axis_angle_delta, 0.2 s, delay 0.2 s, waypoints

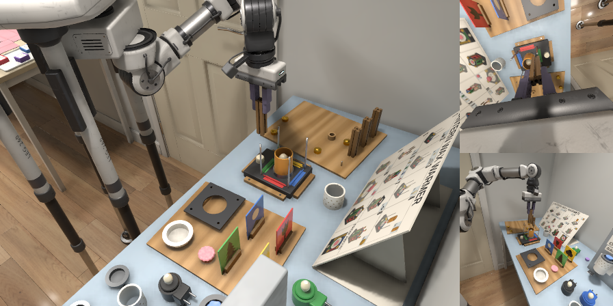R 590 -144 261, 1 0 -100, -86 51 0, 19. Base. Camera 647 -860 754, -15 73 -66, 99 13 -8

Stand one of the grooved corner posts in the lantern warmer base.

position: -0.5 -0.1 -2.0; rotation: -0.42 0.36 -0.84 0.8; gripper: 0.0
base: 0.0 0.0 0.0
